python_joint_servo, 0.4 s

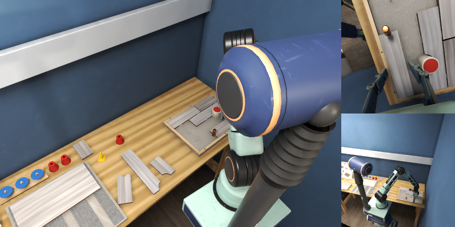R joints 26 45 -25 107 32 35 12, 368 -340 42, 1 0 -100, 99 13 1, 72. Torso joints 402. Base. Camera -151 418 975, 56 -41 -72, -56 -83 4
arm.servo_j([0.446, 0.786, -0.442, 1.859, 0.559, 0.618, 0.207])
arm.gripper.move(0.072)
torso.move(0.402)
base.move(0.000, 0.000, 0.000)

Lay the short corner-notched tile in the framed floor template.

arm.servo_j([0.368, 0.658, -0.500, 1.905, 0.473, 0.700, 0.234])
arm.gripper.move(0.106)
